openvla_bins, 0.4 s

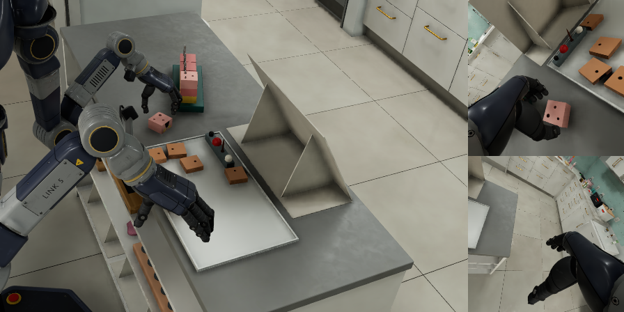R -108 119 1098, -9 77 63, 100 7 6, 96, tips 15 -12 123, 21 106 124, 4 106 125, -13 107 122, -28 104 102. L -222 -139 1868, -10 77 63, -99 -1 -14, 66, tips 15 -6 124, 21 -87 125, 4 -87 125, -13 -87 121, -28 -88 110. Base. Camera 1151, 9 -77 -63

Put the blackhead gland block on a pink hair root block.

128 128 128 128 128 128 255 128 128 128 128 128 128 128 128 128 128 128 128 128 128 128 128 127 127 124 172 164 176 128 128 128 128 128 128 128 128 128 128 128 128 128 128 128 128 128 128
